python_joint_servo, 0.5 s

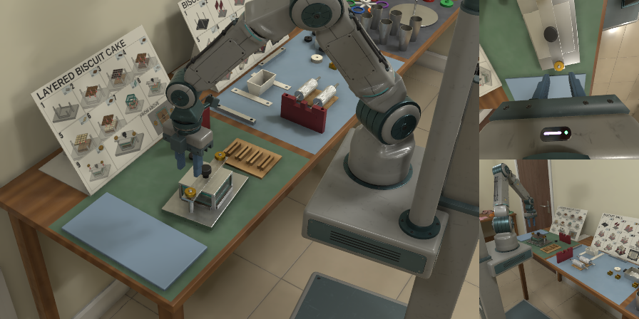R joints -51 29 -28 114 20 42 110, 459 215 960, 0 0 -100, -99 16 0, 38. Torso joints 555. Base. Camera -145 1244 1982, 32 -70 -64, -91 -42 1
arm.servo_j([-0.891, 0.502, -0.488, 1.996, 0.345, 0.725, 1.919])
arm.gripper.move(0.038)
torso.move(0.555)
base.move(0.000, 0.000, 0.000)

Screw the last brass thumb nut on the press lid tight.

arm.servo_j([-0.897, 0.491, -0.496, 1.990, 0.335, 0.743, 1.928])
